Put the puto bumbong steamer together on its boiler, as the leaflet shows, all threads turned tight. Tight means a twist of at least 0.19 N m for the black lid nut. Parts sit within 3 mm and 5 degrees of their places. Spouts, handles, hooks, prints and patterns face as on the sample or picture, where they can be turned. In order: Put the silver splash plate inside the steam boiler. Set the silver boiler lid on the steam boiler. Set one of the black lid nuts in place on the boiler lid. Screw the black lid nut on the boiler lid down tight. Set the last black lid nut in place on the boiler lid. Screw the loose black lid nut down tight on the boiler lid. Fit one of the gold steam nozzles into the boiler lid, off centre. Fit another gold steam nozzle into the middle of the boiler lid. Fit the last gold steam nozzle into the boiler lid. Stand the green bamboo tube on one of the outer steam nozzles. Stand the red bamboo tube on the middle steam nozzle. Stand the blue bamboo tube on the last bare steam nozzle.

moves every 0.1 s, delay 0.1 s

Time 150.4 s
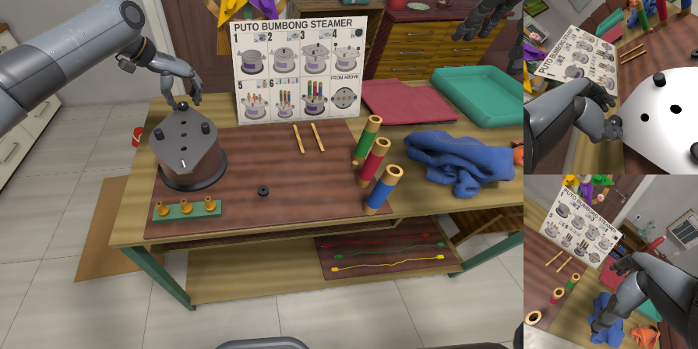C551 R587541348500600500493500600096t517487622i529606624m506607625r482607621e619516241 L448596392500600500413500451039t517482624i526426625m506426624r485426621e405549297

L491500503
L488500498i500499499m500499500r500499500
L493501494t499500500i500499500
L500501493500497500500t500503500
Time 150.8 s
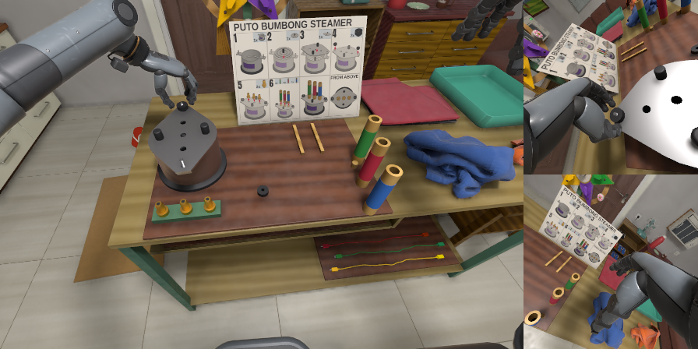C551 R587541348500600500493500600096t517487622i529606623m506607625r482607621e619516241 L444596391500600500413500452036t517478623i526425624m506425624r485425621e403550295

L502500496500482500500
L501500499500467500500t500503500
L500500499501460500500e480488483
L500500499501458500500
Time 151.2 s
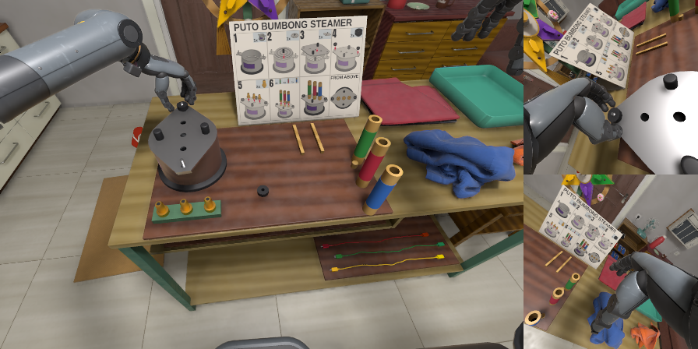C551 R587542348499600500493500600096t517487622i529606624m506607625r482607621e619516241 L444597390499600500439499421040t517481623i526425625m506425624r485425621e396547289

L501499500501458499500
L501500500500458499500
L500500501500457499500e505497504
Re500502501 L501500501501457500500
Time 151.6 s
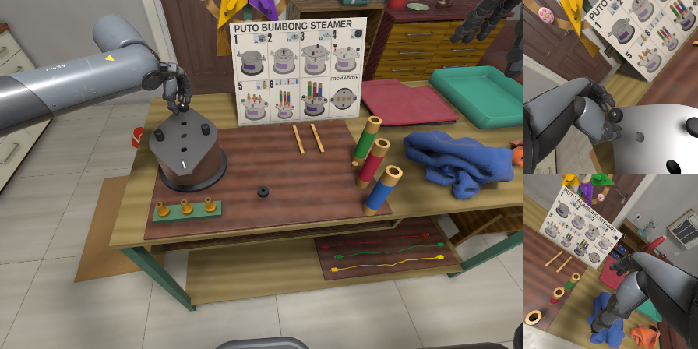C551 R587541348500600500493500600096t517487622i529606624m506607625r482607621e619516241 L445597390500600499497499400040t517481623i526425625m506425624r485425621e395544288

L500499501501458500500
L501498500501461500500
L500500500500475500500
hold
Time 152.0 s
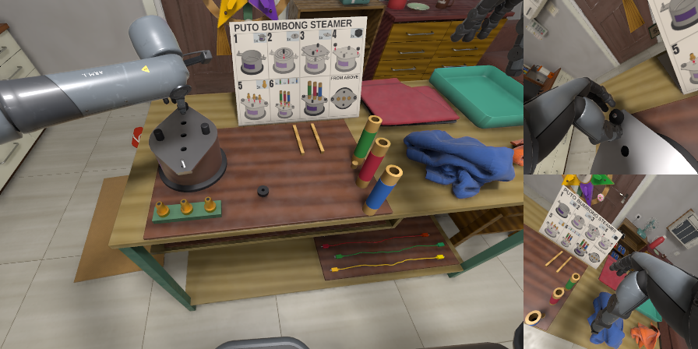C551 R587542348500600500493500600096t517487622i529606623m506607625r482607621e619516241 L445597390500600500548500412040t517481623i526425625m506425624r485425621e401545294

hold
L499500499500500500500
hold
hold
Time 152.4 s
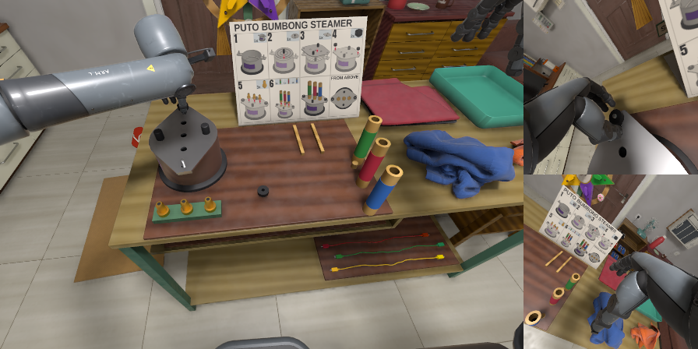C551 R587541348500600500493500600096t517487622i529606623m506607625r482607621e619516241 L445597390500600500549500413040t517481623i526425625m506425624r485425621e402545294

hold
L502500499i500501500r500503500
L504500497t500496500i500503500m500501500r501506500
L504500497t500498501m500502500r500502500
Lt500496501i499506500m500505500r501506500
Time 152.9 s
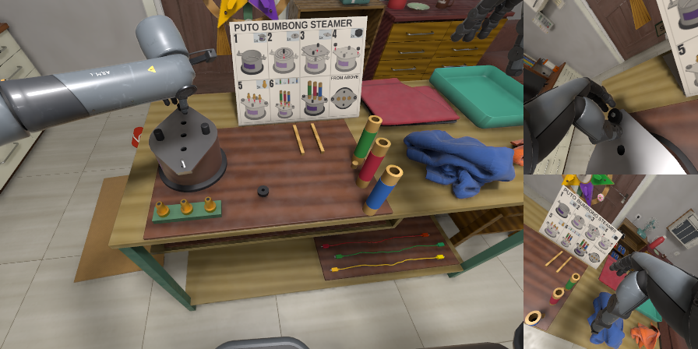C551 R587541348500600500493500600096t517487622i529606623m506607625r482607621e619516241 L446597389500600500549500413036t517479623i526427625m506426624r485429621e402545294

Lt500496500i499506500r501506500
Lt500495500i500501500m500505500
Lt500495499m500505500r501506500
Lt500495500m500505500r501506500
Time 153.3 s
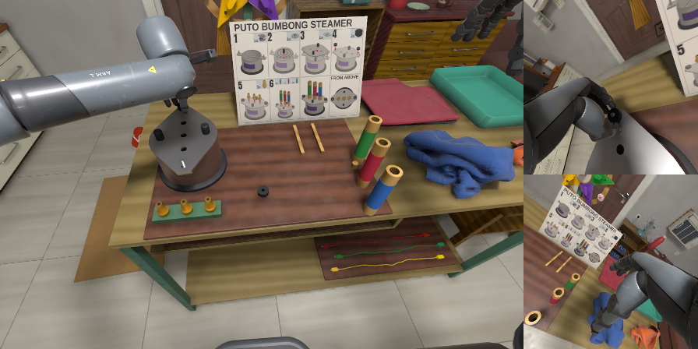C551 R587541348500600500493500600096t517487622i529606623m506607625r482607621e619516240 L446597389500600500549500413027t517474624i526429625m506432624r486436621e402545294

Lt500496500m500505500r501506500
Lt500497500m500499500r501506499
Lt500496500m500499500r501506499
Lt500499499i500503499m500502499r500496500
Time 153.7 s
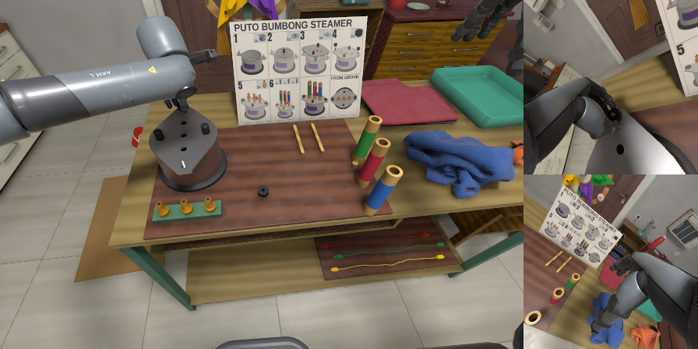C551 R587541348500600500493500600096t517487622i529606623m506607625r482607621e619516241 L446597389500600500549500413023t517470624i526429625m506432625r487444621e402545294

Lt501495499i500505499m500505499
L500500500500502500500t501492498i499507499m500506499
L500500500500514500500m500504499
L499500499500526500500
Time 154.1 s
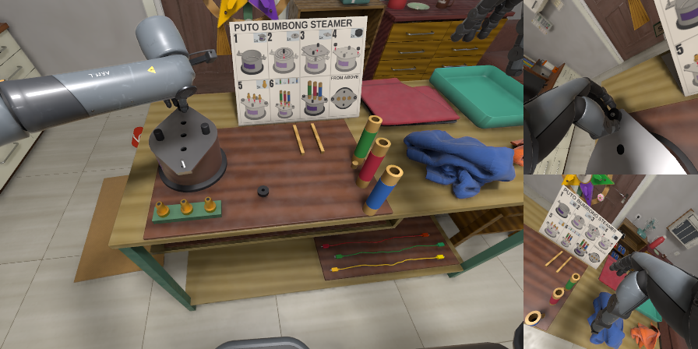C551 R587542348499600500493500600096t517487622i529606623m506607625r482607621e619516240 L446597389500600500541500409021t517470623i526431625m506434625r486438621e400545293

L499500499500531500500
L499500500499532500500t501492498m500504499r500501500
L499500500499533500500t501491497i499507498
L499500500500533500500t501489497i499508498m500505498e493496493
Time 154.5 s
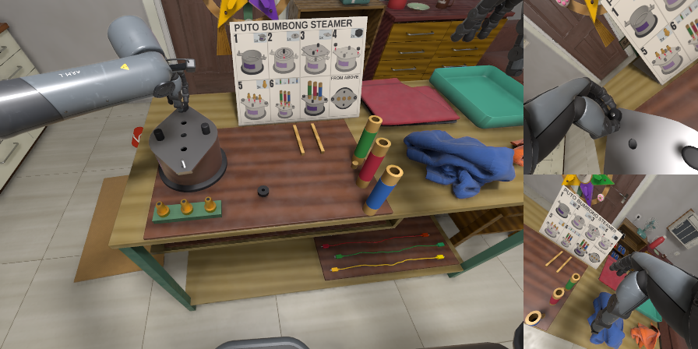C551 R587541348499600500493500600096t517487622i529606623m506607625r482607621e619516241 L445597389500600500494500400020t517469623i526430625m506434625r486439621e395545288

L499500500500532500500
L499500500500532500500
L500500500500533500500
L500500500499533500500
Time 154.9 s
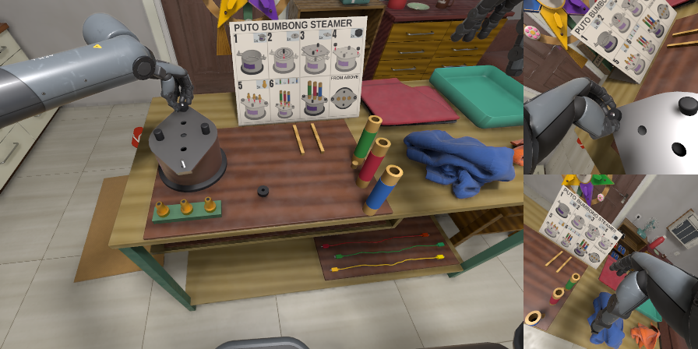C551 R587541348500600500493500600096t517487622i529606623m506607625r482607621e619516240 L445597390500600500448500414020t517469623i526431625m506435625r486439621e394545288

L500500500499533500500
L500500500500533500500
L500500500500533500500
L500500500500533501500
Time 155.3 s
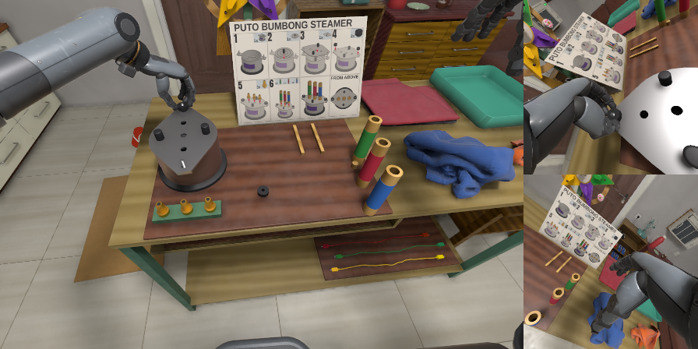C551 R587541348500600500493500600096t517487622i529606623m506607625r482607621e619516240 L445597390500600500414500448020t517469623i526431625m506435625r486439621e402549294

L500499500500533501500
L500500500500531500500t501493498i500505499m500503499
L500500499500519500500t500498500i500502500m500501500
Lt500501500i500499500m500499500r500499500
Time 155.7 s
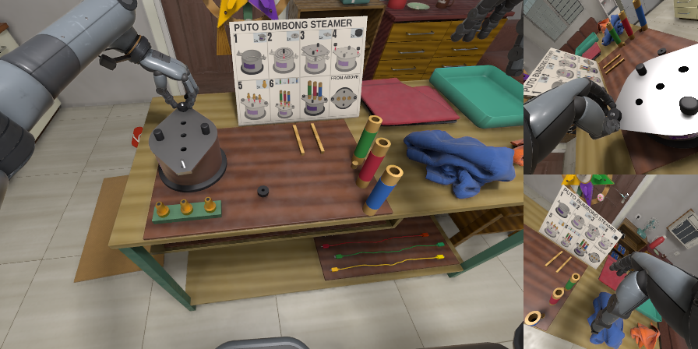C551 R587542348500600500493500600096t517487622i529606623m506607625r482607621e619516240 L445597390501600500401501487021t516471623i526431625m506435625r486439621e416549303

L499500499500501501500i500498500m500498500r500498500
Lt500501500i500497500m500498500r500497500
L499500500t500501500i500497500m500498500r500497500
Lt501507500i501495500m500494500r499493500
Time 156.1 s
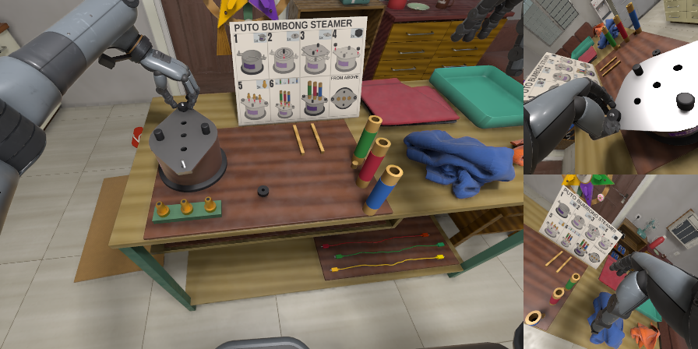C551 R587541348500600500493500600096t517487622i529606623m506607625r482607621e619516241 L445597390500600500401500488026t516472624i526428625m506432625r486436621e417549303

Li500497500m500494500r499490500
Li500500499m500496500
Li500502500m500499500r500496500
Lt500501500
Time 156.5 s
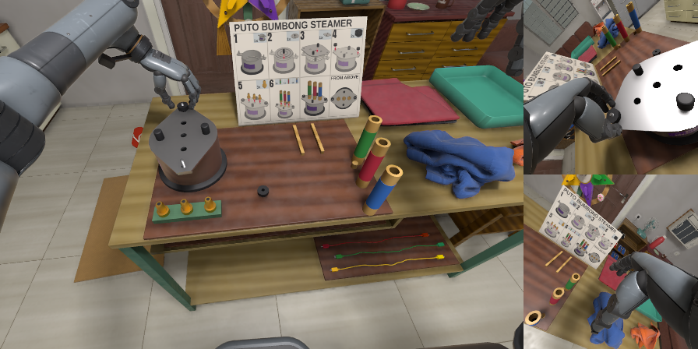C551 R587541348500600500493500600096t517487622i529606623m506607625r482607621e619516241 L445597390500600500401500488036t517479623i526426625m506426625r485426621e417549303

Lt500501500
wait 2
L499499501500484500500t500502500i500499500r500499500e476499489
L499499501500469500500
L499500498500462500500t500501500
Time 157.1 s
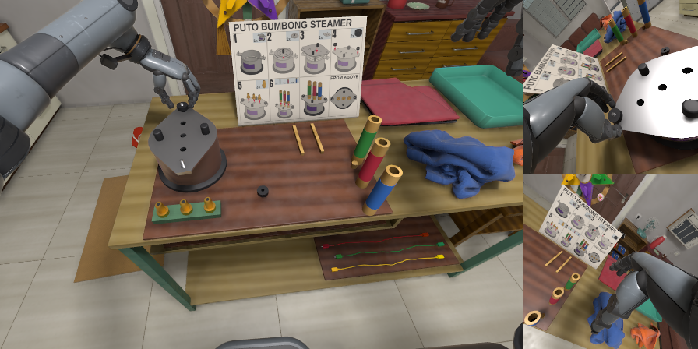C551 R587542348499600500493500600096t517487622i529606623m506607625r482607621e619516240 L444597391499600500406499466037t517480623i526426625m506426625r485426621e408549298

L500500498501459500500
L501500499501457499500e471487476
L501500500501458499500
L502500500501471499500
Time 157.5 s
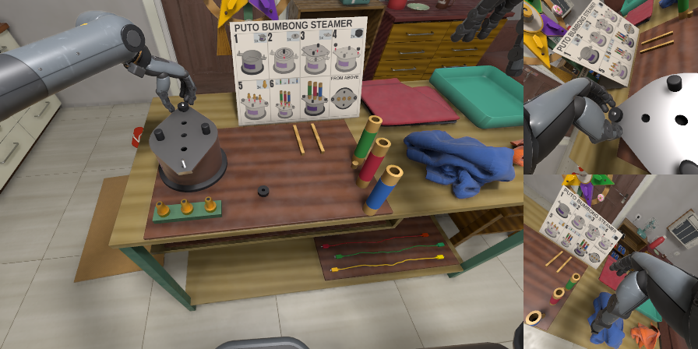C551 R587541348499600500493500600096t517487622i529606623m506607625r482607621e619516241 L444597391499600500444499417038t517480623i526426625m506426625r485426621e396544289

L501500500501487499500
hold
hold
hold
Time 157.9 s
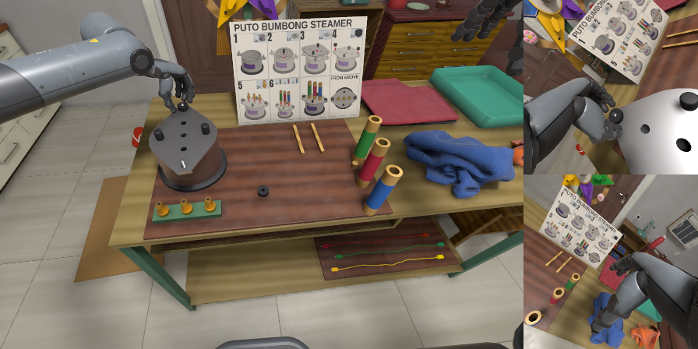C551 R587541348500600500493500600096t517487622i529606623m506607625r482607621e619516241 L445597390500600501453501412038t517480623i526426625m506426625r485426621e395544288

hold
L501500498i500501500m500501500r500503500
L501501496t500493499i500504499m500503499r501507500
Lt500498500i500503500m500503500r500502500
L500500499t500496500i500505500m500505500r500505500
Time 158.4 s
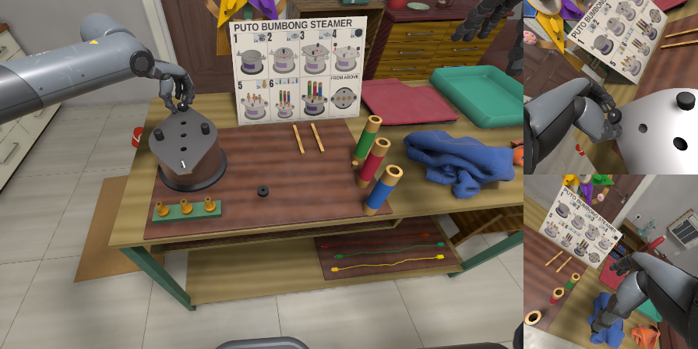C551 R587541348500600500493500600096t517487622i529606623m506607625r482607621e619516241 L445597390500600501453501412032t517477623i526429624m506429624r485430621e394544287

L500500500499500500500t500497500m500505500r501506500
Lt500497500i500500499m500505500
L500500499t500497500i500499500m500505500r501506500
Lt500497500m500499500r501506500
